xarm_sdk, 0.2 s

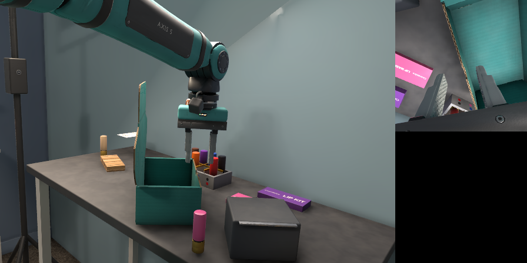R 532 67 123, 0 1 -100, -68 74 1, 42. Base. Camera -28 -395 329, 75 63 -19, 65 -76 6
arm.set_servo_cartesian([532.1, 66.8, 123.1, 179.5, 0.3, -137.4])
arm.set_gripper_position(328)
base.move(0.0, 0.0, 0.0)

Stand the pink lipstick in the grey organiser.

arm.set_servo_cartesian([476.3, 17.3, 123.0, 179.6, 0.0, -137.4])
